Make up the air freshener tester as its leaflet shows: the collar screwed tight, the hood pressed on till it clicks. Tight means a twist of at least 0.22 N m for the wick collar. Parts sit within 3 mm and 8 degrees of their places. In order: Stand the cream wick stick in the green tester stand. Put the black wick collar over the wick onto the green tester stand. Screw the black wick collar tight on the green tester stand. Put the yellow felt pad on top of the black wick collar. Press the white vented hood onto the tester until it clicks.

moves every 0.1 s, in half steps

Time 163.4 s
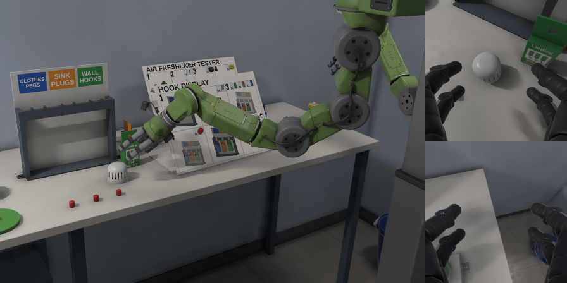C522 R636614743476568570594500533088t519448647i518552647m482552647r482448647e672616639 L442650596432570520536509593088t518552647i518448647m482448647r482552647e558627574

R589466520503520500500 L428496493519462516500e470494510
R581472515502518499500 L449498495514472512500e477496509
R567476513502516499500 L473496500509484509500e488498507
R550482511500512500500 L493496500504492505500e500500503
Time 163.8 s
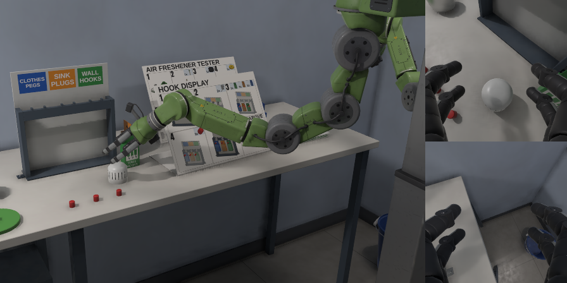C522 R652608746485567573598500521088t519448647i518552647m482552647r482448647e674613641 L429649595423563512516500599088t518552647i518448647m482448647r482552647e553625576

R529490506 L502498499
R513496501
hold
hold
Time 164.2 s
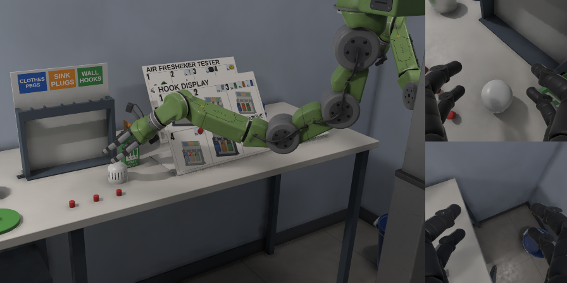C522 R656607747487567573598500518088t519448647i518552647m482552647r482448647e675613642 L429649595422562511515500599088t518552647i518448647m482448647r482552647e553625576

hold
R502500499500502500500
L504496499
R503500498500500500500
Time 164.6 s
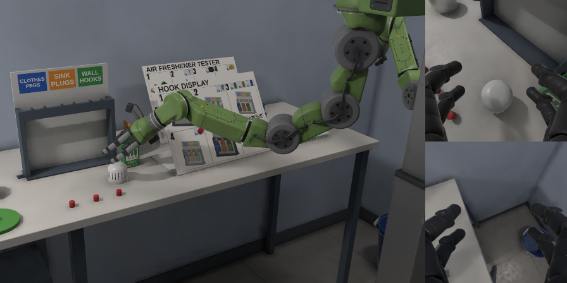C522 R656607747487567573599500517088t519448647i518552647m482552647r482448647e675613642 L429649595422562511515500599088t518552647i518448647m482448647r482552647e553625576

hold
R503498500
hold
hold
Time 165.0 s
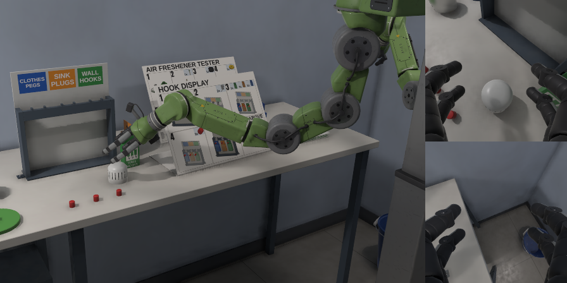C522 R656606747487567573598500517088t519448647i518552647m482552647r482448647e675613642 L429649595422562511515500599088t518552647i518448647m482448647r482552647e553625576

Re501492494 L500520500t500494500i500504500m500504500r500496500e503492500
L498542501
L497556502i500504500m500504500r500496500
L497558502i500504500m500505500r500496500
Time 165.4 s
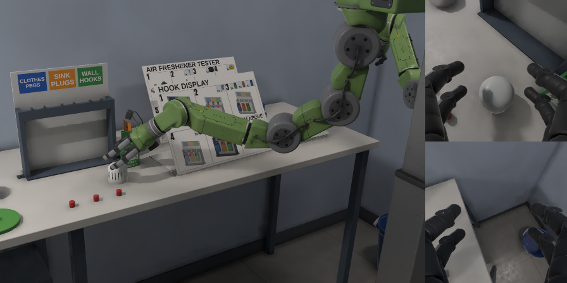C522 R656607747487567573598500518088t519448647i518552647m482552647r482448647e675611641 L429656595422562511515500599079t518546647i518452647m482452647r482548647e553625576

L497548502i500504500
L498536501t500499500r500497500
R503500498 L500518500t500498500i500506500m500505500r500494500
Lt500488499i500519498m500519498r500480498
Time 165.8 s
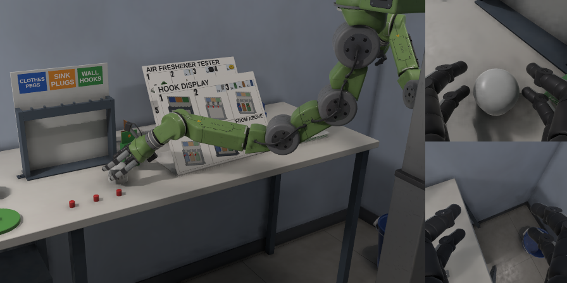C522 R656607747487567573598500518088t519448647i518552647m482552647r482448647e675612641 L428665595422562511515500599073t518545646i518456647m482456647r482544647e553626576

Lt500498500i500503500m500503500r500496500
Lt500502500i500494500m500494500r500506500
Lm500490500r500511500
Lr500507500
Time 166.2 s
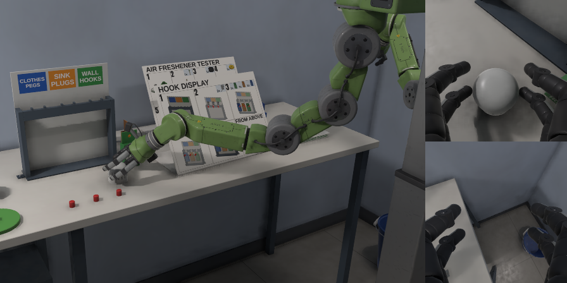C522 R656607747487567573598500517088t519448647i518552647m482552647r482448647e675612641 L428665595422562511515500599070t518543646i518458647m482457647r482542647e553626576

Lt500497500i500504500m500504500r500496500
Lt500491500i500511500m500511500r500488500
Lt500488500i500512500m500512500r500488500
Lt500496500i500505500m500505500r500495500
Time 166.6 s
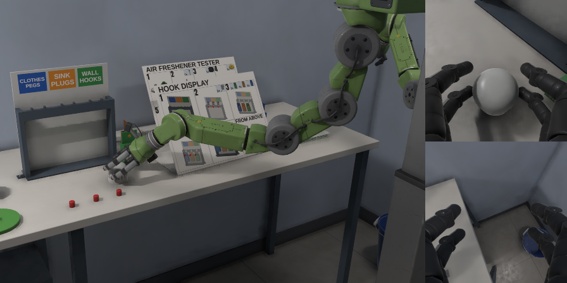C522 R656607747487567573598500517088t519448647i518552647m482552647r482448647e675612641 L428665595422562511515500599055t518536646i518465647m482464647r482536647e553626576

Lt500486497i500520495m500521495r500480495
Lt500475492i500536487m500537487r500463487
Lt500468487i500544478m500548477r500452477
Lt500508503i500487504m500503500r500497500
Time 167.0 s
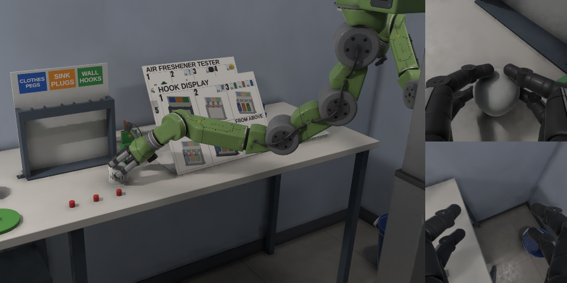C522 R656607747487567573598500517088t519448647i518552647m482552647r482448647e675612641 L428665595422562511515500599003t518511639i518492639m482468646r482535646e553626576

Lt500522508i500473509m500502501r500495501
Lt500524508i500465510r500494500
Lt500509502i500475504r500493500
Lt500501500i500496500m500506500r500492500
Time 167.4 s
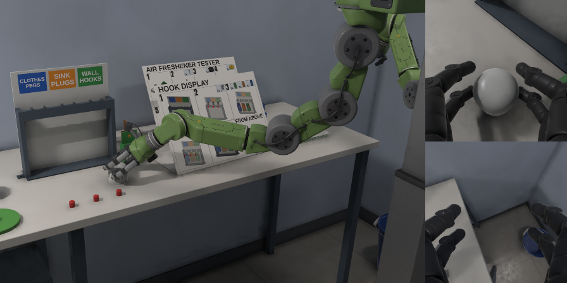C522 R656607747487567573598500517088t519448647i518552647m482552647r482448647e675612641 L428665595422562511515500599054t519533647i518463648m482465647r482535647e553626576

Lt500498500i500506499m500507500r500492500
Lm500509500r500491499
Li500505499
Lm500510499r500490499
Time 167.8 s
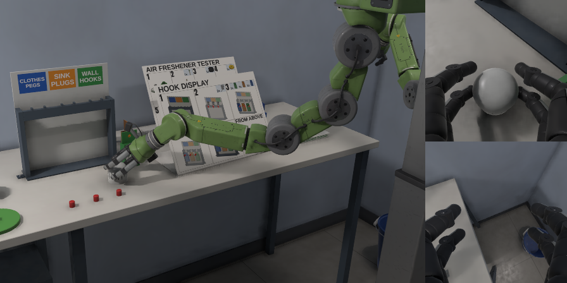C522 R656607747487567573598500517088t519448647i518552647m482552647r482448647e675612641 L428664595422562511515500599046t519531647i518469646m482465648r482534648e553626576

Lm500511498r500489498
Li500501500m500512498
L502496499m500512497r500488497
L502484499m500513497
L502466499m500514497r500487497
L502450499m500514497
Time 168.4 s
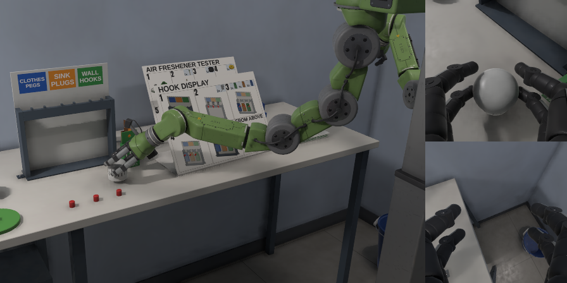C522 R656607747487567573598500517088t519448647i518552647m482552647r482448647e675612641 L428660595422562511515500599045t519531647i518470647m482466647r482534647e553626576

L503446500m500515497r500486497
L503464500m500515496r500485496
L500484500m500516496r500484496
hold
